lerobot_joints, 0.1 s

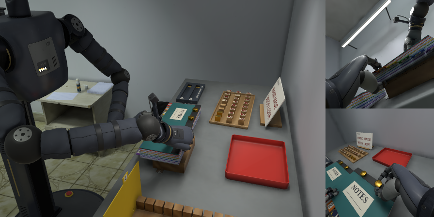R joints 60 28 -69 74 90 -39 22, 621 -1 886, -24 62 -74, 93 36 0, 12, tips 14 30 122, 15 69 124, 6 45 63, -9 43 56, -22 42 51. L joints 29 32 -90 94 -86 -89 118, 503 112 849, 98 2 -20, -20 -1 -98, 35, tips 15 -21 124, 24 -71 125, 7 -71 125, -11 -43 55, -22 -42 51. Torso joints 685. Base. Camera 846 -816 1433, -29 84 -45, 95 32 -2
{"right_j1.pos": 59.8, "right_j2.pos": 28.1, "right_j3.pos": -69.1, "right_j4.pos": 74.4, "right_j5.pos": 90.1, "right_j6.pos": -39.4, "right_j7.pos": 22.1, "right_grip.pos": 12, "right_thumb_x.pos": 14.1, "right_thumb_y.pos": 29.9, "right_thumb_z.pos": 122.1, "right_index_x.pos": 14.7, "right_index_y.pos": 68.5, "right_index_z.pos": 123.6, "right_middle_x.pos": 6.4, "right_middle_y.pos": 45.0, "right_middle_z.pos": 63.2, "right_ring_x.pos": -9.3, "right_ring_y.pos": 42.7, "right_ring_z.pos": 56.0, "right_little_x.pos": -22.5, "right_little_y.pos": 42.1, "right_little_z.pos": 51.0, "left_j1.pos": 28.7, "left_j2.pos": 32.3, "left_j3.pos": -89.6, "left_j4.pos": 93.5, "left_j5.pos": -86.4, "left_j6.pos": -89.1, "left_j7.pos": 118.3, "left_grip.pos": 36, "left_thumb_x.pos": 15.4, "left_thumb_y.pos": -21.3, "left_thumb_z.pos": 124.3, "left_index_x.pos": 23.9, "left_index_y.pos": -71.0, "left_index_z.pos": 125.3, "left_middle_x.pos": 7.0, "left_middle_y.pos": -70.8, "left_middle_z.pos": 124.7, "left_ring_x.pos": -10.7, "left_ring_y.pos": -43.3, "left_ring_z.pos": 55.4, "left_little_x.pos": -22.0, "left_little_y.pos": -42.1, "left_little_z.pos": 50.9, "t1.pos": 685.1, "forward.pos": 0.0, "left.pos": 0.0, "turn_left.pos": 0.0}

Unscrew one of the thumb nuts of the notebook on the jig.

{"right_j1.pos": 62.7, "right_j2.pos": 28.9, "right_j3.pos": -73.6, "right_j4.pos": 78.4, "right_j5.pos": 79.1, "right_j6.pos": -38.9, "right_j7.pos": 37.0, "right_grip.pos": 16, "right_thumb_x.pos": 14.6, "right_thumb_y.pos": 28.1, "right_thumb_z.pos": 122.9, "right_index_x.pos": 14.6, "right_index_y.pos": 69.7, "right_index_z.pos": 124.7, "right_middle_x.pos": 6.4, "right_middle_y.pos": 43.5, "right_middle_z.pos": 73.2, "right_ring_x.pos": -10.3, "right_ring_y.pos": 40.7, "right_ring_z.pos": 65.5, "right_little_x.pos": -21.5, "right_little_y.pos": 39.1, "right_little_z.pos": 58.5, "left_j1.pos": 28.8, "left_j2.pos": 32.3, "left_j3.pos": -89.5, "left_j4.pos": 93.7, "left_j5.pos": -85.9, "left_j6.pos": -88.7, "left_j7.pos": 118.1, "left_grip.pos": 21, "left_thumb_x.pos": 21.0, "left_thumb_y.pos": -67.4, "left_thumb_z.pos": 103.3, "left_index_x.pos": 20.8, "left_index_y.pos": -48.8, "left_index_z.pos": 118.2, "left_middle_x.pos": 5.8, "left_middle_y.pos": -51.9, "left_middle_z.pos": 117.7, "left_ring_x.pos": -10.0, "left_ring_y.pos": -43.7, "left_ring_z.pos": 54.9, "left_little_x.pos": -21.5, "left_little_y.pos": -42.1, "left_little_z.pos": 50.9, "t1.pos": 685.2, "forward.pos": 0.0, "left.pos": 0.0, "turn_left.pos": 0.0}
